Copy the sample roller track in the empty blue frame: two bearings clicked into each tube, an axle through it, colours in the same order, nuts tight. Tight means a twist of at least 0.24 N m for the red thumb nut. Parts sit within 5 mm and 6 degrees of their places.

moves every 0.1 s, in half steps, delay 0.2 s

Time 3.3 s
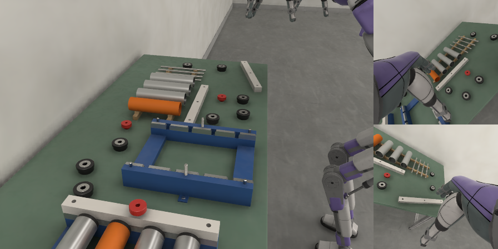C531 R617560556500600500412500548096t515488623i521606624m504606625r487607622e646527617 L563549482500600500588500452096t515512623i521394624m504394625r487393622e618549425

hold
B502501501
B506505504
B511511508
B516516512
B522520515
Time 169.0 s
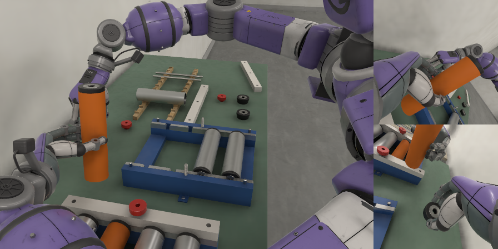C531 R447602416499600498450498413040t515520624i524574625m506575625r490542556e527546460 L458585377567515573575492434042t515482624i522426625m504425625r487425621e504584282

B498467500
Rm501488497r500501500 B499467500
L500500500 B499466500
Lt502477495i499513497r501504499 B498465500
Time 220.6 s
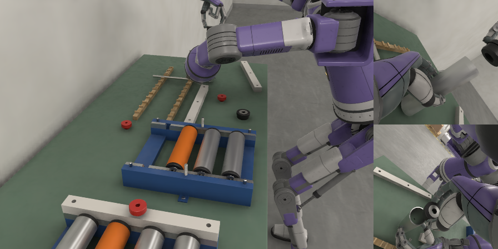C531 R528580578496598483598500479040t516519624i524574625m506574625r490542557e571535613 L526615575567515573574492434042t515482625i521425625m504425625r487425621e529566466

hold
hold
R500506506499500498500
R500514511e501502502
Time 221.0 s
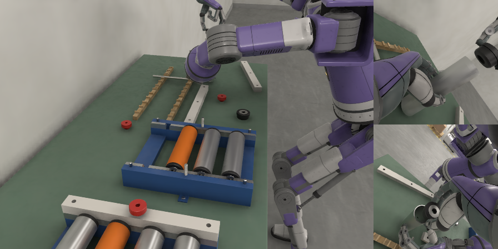C531 R527581578496598483598500479040t516519624i524574625m506574625r490542557e571535613 L526615575567515573574492434042t515482625i521425625m504425625r487425621e529566466

R501518513498500496500e497500499
R500516511498498496500e498496496
R500512506
R500508500
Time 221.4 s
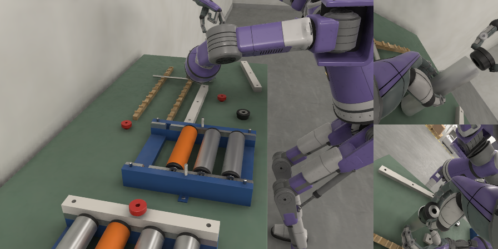C531 R527584581498598482598498480040t516519624i524574625m506574625r490542557e571535613 L526615575567515573574492434042t515482625i521425625m504425625r487425621e529566466

R499508498
R499508498
R499508498
R502510499
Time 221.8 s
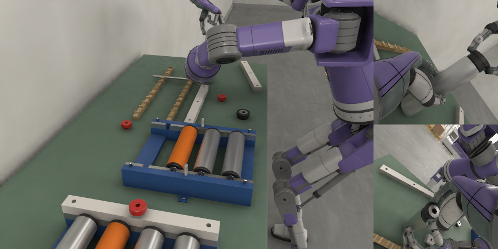C531 R527587581499598482598498480040t516519624i524574625m506574625r490542557e570535613 L526615575567515573574492434042t515482625i521425625m504425625r487425621e529566466

R502510499
R499510498
R499508498
R499508498
